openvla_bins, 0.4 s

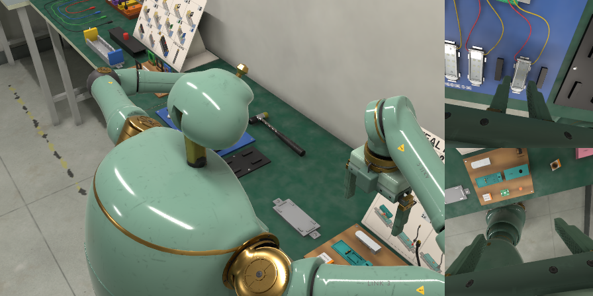R 287 118 969, 4 78 63, 56 50 -66, 110. L -46 -27 1634, 5 77 63, 55 51 -66, 26. Base. Camera 1041, -4 -78 -63

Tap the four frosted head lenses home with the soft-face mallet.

128 128 128 128 128 128 255 129 129 129 128 128 128 61 128 128 128
